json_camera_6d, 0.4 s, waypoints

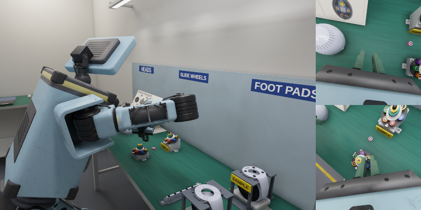R -68 189 1135, 11 68 72, 98 6 -20, 12. L -199 153 1374, 44 79 42, 43 22 -87, 23. Base. Camera 578, 1 -97 -24
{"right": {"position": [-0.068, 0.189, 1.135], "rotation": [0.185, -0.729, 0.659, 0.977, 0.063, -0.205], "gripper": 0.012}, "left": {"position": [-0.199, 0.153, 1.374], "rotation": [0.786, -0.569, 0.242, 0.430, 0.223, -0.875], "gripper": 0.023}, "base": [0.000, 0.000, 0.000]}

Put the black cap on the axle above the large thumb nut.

{"right": {"position": [-0.107, 0.191, 1.138], "rotation": [0.151, -0.729, 0.667, 0.986, 0.060, -0.157], "gripper": 0.000}, "left": {"position": [-0.199, 0.153, 1.374], "rotation": [0.787, -0.568, 0.242, 0.430, 0.223, -0.875], "gripper": 0.023}, "base": [0.000, 0.000, 0.000]}
